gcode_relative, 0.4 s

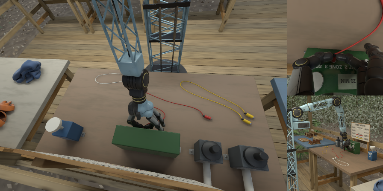R 795 -66 51, 43 6 -90, -5 100 4, 6, tips 0 -18 160, 30 95 176, 0 12 161, -30 95 176. Camera 967 37 698, -48 -17 -86, -13 98 -13

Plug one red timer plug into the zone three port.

G91 G1 X-2.5 Y0.2 Z0.4 A0.0 B0.0 C0.0 S19.1
M100 (thumb) 0.0 -26.0 11.9
M100 (index) 0.0 27.0 -16.8
M100 (middle) 0.0 37.2 18.8
M100 (ring) 0.0 25.0 -16.2
